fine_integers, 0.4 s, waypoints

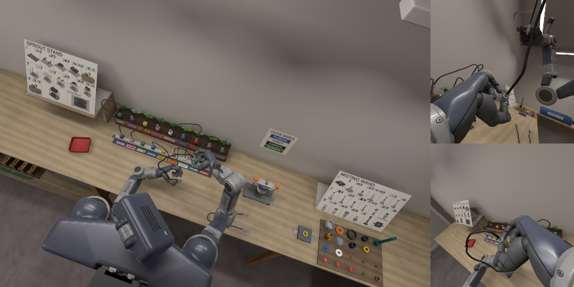R 437 -49 456, -14 84 -52, 98 18 2, 1, tips 18 34 106, 19 57 108, 6 45 62, -10 43 56, -22 42 51. L 434 -7 193, -25 -96 -13, -70 27 -67, 14, tips 17 -26 107, 17 -67 107, 7 -44 74, -10 -40 66, -22 -39 59. Base. Camera -74 -163 1471, 53 3 -85, 30 -94 15
43688,-4898,45587,-14199,-17275,-8221,147,1783,3419,10590,1859,5658,10810,622,4473,6231,-1031,4288,5613,-2191,4181,5110,43440,-724,19347,5566,-18693,14703,1398,1711,-2626,10654,1728,-6690,10739,665,-4360,7447,-1017,-4036,6600,-2164,-3942,5909,0,0,0

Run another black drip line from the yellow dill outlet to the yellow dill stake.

43612,-4916,45620,-14195,-17272,-8229,6,1983,4940,9856,2273,3858,9416,622,4461,6282,-1067,4245,5563,-2151,4177,5108,42872,-1078,19367,6421,-18858,13447,677,1812,-3037,10656,1855,-5918,10784,666,-4362,7458,-1028,-4036,6546,-2138,-3944,5912,-2,5,-1
